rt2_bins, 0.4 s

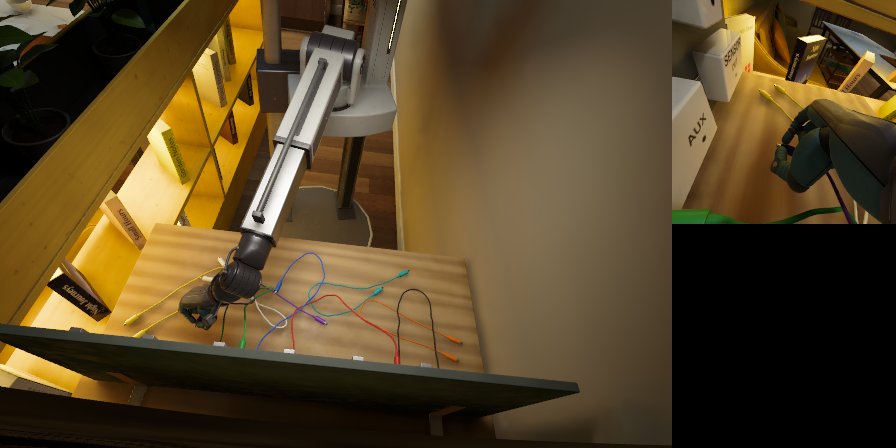R 693 -394 34, 34 -15 -93, -52 -85 -5, 0, tips 19 36 106, 19 55 104, 7 32 69, -8 29 64, -17 31 57. Base. Camera 1011 -160 899, -57 15 -81, 12 99 9

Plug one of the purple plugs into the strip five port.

0 121 125 103 122 135 115 255 127 120 136 126 134 137 128 128 127 128 128 128 128 128 126 128 128 128
